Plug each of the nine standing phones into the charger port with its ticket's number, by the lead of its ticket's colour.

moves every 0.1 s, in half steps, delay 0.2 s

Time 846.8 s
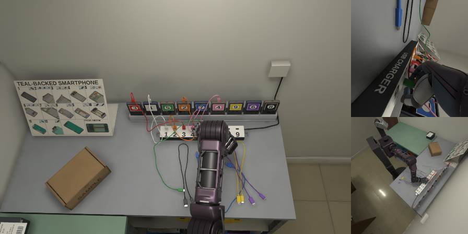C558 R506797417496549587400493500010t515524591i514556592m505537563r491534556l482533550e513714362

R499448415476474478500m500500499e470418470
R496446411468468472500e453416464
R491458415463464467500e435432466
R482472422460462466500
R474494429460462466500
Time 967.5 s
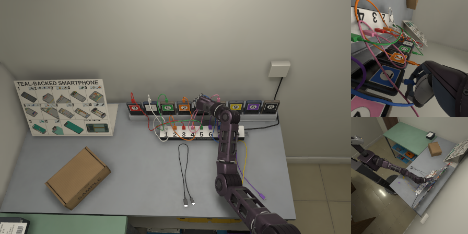C558 R506767436495546589401486501000t512534589i515553593m506538553r492536547l481535543e528775338

hold
hold
hold
hold
hold
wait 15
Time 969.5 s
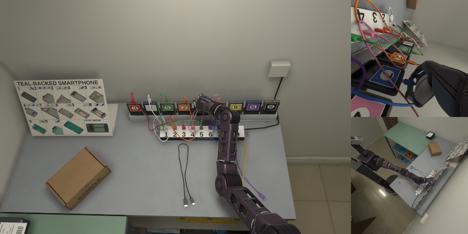C558 R506768436495546588401487501000t511534589i515553593m506538553r492536547l481535543e528775338

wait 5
R498504499495504497500
R496504499493510496500
R498504501492516507500
R502506499494520514500
R499506498497516503500
R496506499498508486500
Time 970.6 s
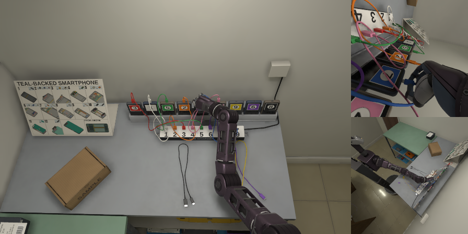C558 R506768436500549587401486507000t511534589i515553593m506538553r492536547l481535543e527775338

R498506499498498494500
R502508499500492513500
R501508498502494512500
R499508498499498498500
hold
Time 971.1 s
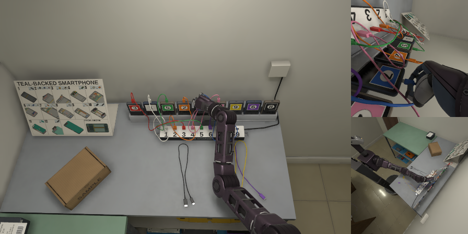C558 R506768436502551586402483512000t511534589i515553592m506538553r492536547l481535543e526775337

R498508501498500494500
hold
R498508499
hold
R499508498501498502500
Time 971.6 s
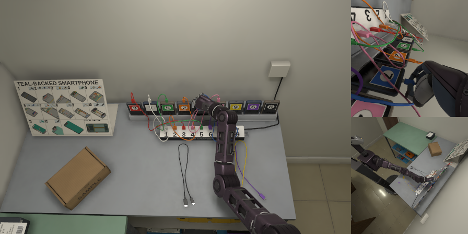C558 R506768436502551586402484512000t511534588i515553592m506538553r492536547l481535543e526775337

R499510498504498505500e495502497
R499510498502500501500
R496510499498506492500
R496510499
R500510500496498501500
R502512499498492507500
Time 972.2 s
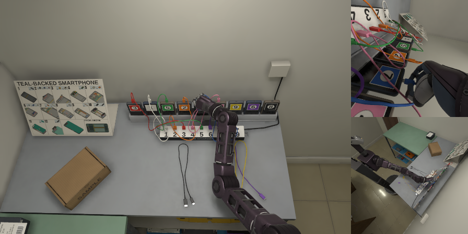C558 R507768436503550587402483512000t511535588i515554592m506538553r492536547l481535543e525775337

R500512500499496504500
R498510499499500498500
hold
hold
R496510499498494488500
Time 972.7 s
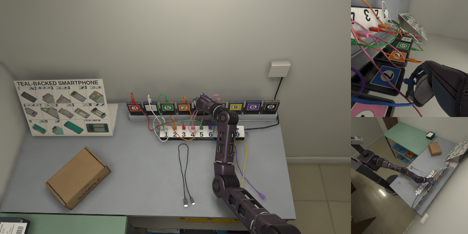C558 R507768436501550586402482512000t511535588i515554592m506538553r492536547l481535543e525775337

R494510500499488482500
R496510499503486489500
R499512498506488505500
R501512498507488515500
R501512498506488513500
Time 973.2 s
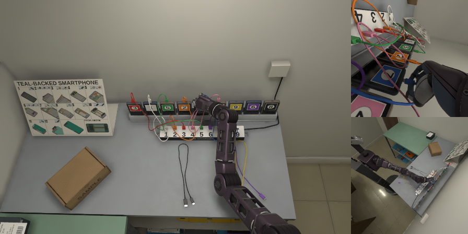C558 R506768436500550587401489506000t511535588i515554592m506538553r492536547l481535543e527774339

R498512499503490497500
R493510498500494481500
R494510500493500485500
R496512501487506500500
R498512501484510509500
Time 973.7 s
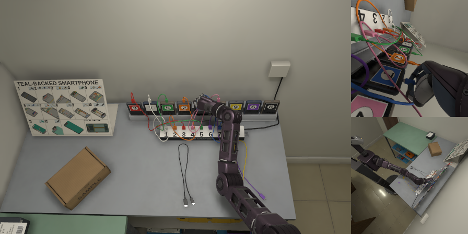C558 R506768436492546588401486498000t511535588i515554592m506538553r492536547l481535543e529775339

R498512501484510509500
R496512501490510495500
R494510500496508480500
R495510497505500488500
R499512496508492506500
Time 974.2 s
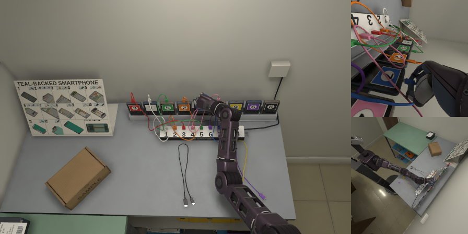C558 R507768436497555584401484507000t511535588i515554592m506538553r492536547l481535543e528773340

R499512496507492510500e498510492
R498510499503498503500
hold
R498510499
R497510497499500498500
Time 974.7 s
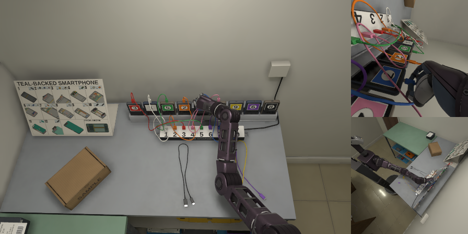C558 R507768436496551586401485505000t511535588i515554592m506538553r492536547l481535543e528774339

hold
hold
R497512497503506503500
R499512496508512506500
R496512495510504497500
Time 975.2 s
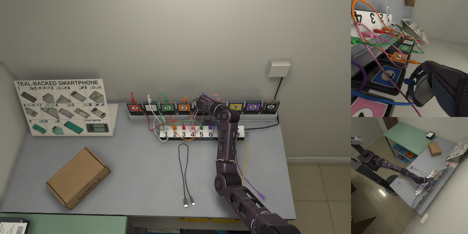C558 R507768436497551586401485505000t511535588i515554592m506538553r492536547l481535543e528774339

R494512495507494483500
R495512497502496487500
R498512499496504501500
R498512499493512512500
R500512500491512513500
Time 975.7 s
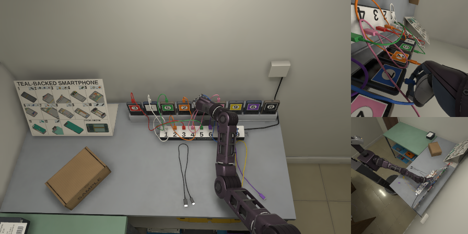C558 R506768435501545589401488507000t511535588i515554592m506538553r492536547l481535543e527777337

R498512499492506502500
R496512499495496489500
R494512500495490483500
R494512500497490482500
R496512499500496494500
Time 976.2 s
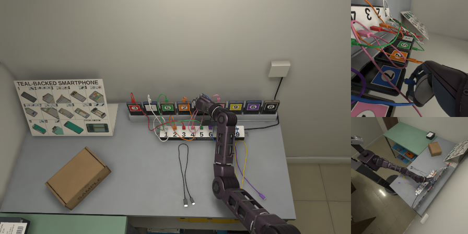C558 R507768436504549587402484513000t511535588i515554592m506538553r492536547l481535543e526776336

R499514496506502505500
R501514496509506514500
R499514496509504514500
R498514499502496499500e499504496
R496512499494488487500
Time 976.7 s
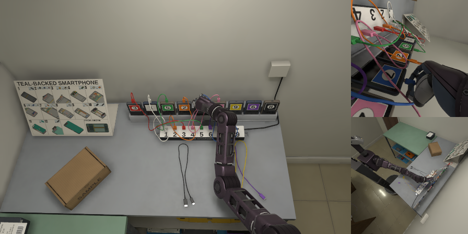C558 R507768436503548588401487511000t510535588i515554592m506538553r492536547l481535543e526777336

R496512499492492488500t510524478i509466471
R498514499495500497500
R498514499499504502500
hold
hold
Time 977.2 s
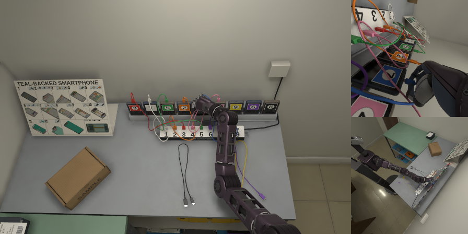C558 R507768435501548588401487509000t510535588i515554592m506538553r492536547l481535543e527776337

R499506498t509524479i508468473
R501498498500500500500t508518487i507472481m500499502r500499501l500500501
R501496498t505503498i503486494m500500505r500498505l501498505
Rt504492502i500498499m500498507r500497506l500499505
R499498496501498496500t503492502i499501500m500499507r500499506l501499505
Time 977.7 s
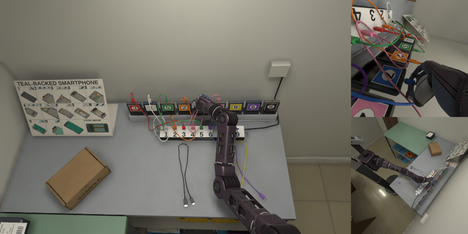C558 R507768435502548588402485510000t511535588i515553592m506538553r492536547l481535543e526776337

R499494496500496494500t502492501i499502499m499500505
R498486499500494492500i499502500r500500502l501499502
R498480499500492492500t500498500i500501500r500500502l500500501
R495480497501492489500t499501500l500500501
R495480497501492489500
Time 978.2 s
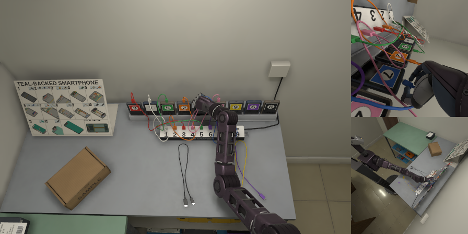C558 R506767435501548588401488508008t515524590i515554591m505537562r492534554l482533549e527776337

hold
hold
hold
R499498498
hold
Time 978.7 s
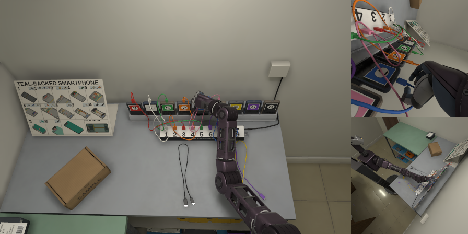C558 R506764436500548588400495503008t514525590i515554592m505537562r492534556l482533550e528773340

R503498495t500504500i500495500
R508498491
R510498491i500495500
Rt500502500i501495500
Rt500502500i501495500
Rt500502500i501495500
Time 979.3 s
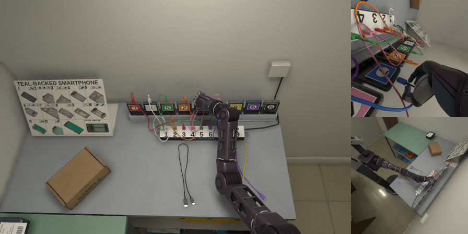C558 R507763435500547588400495503002t515529590i515549592m505537562r492534556l482533550e529774340

Rt500503500i500495499
Rt500500499i500499499
Rt501506497i501494497m500500499r500500499l500500499
R497500503t501508496i502492495m500500497r500500497l500500498
R495500506t500507497i501493496l501500498
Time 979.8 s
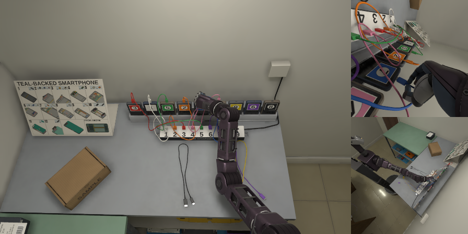C558 R507763435500548588400495503000t515530591i516545592m505537562r492534556l482533550e529774340

R494502506t500507497i500492496m500500497l501500498
R495506506t500508496i500491495m501500497r500500498l501500498
R497502503t502509495i502491494r500500498
R498504501t502510495i502490494m500500497r500500498l500500498
R498508501t502511494i502488493r500500498l500500498
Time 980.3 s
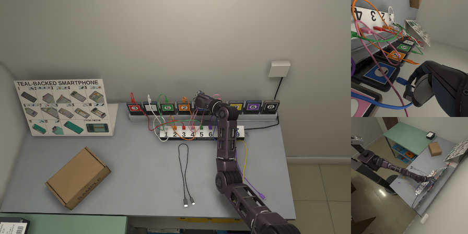C558 R506763436500547588400494503000t514532590i516544592m505537557r492534552l483533547e529773340

R500512500t502512493i502487492m500500498r500500498
R500514500m500500498r500500498l500500498
R498516501r500501498l500501498
R498518501m500501498
R498518501
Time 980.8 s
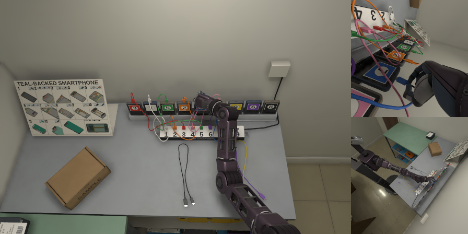C558 R506763436500547588400494503000t514532589i516544591m505537554r492534549l482533544e529773340

R498518501
Rr499501499l500501499
hold
hold
R496514499
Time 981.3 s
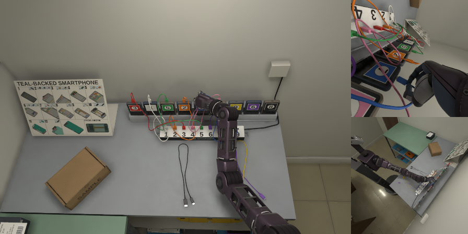C558 R506764436500547588400494503000t514532589i516544591m505538553r492535547l482535543e529773340

R494510500
R491510499
R493512498
R495514497
R498516499
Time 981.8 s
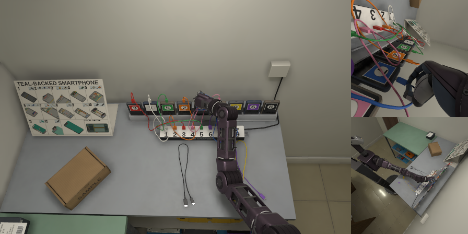C558 R505764436500547588400494503000t514532589i516544591m505538553r491535547l482535542e529773340

R498516499
hold
hold
R496514499498490499500
R495510497498482499500
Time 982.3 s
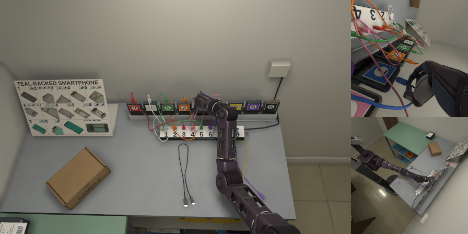C558 R506764436500547588400494503000t514532589i516544591m505538553r491535547l482535542e529773340

R497512497499480498500
R496512495499480498500
R496514495499486498500
R497516497
hold
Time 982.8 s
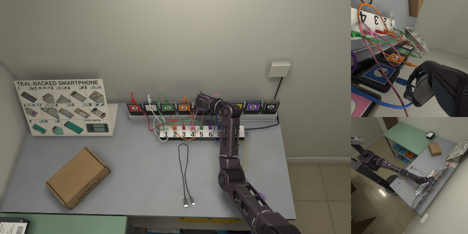C558 R505764436489547588401494490000t514532589i516544591m505538553r491535547l482535542e531772342

hold
R496516501498506499500e489504493
R496514501498514499500e484506488
R496516499
R498518499
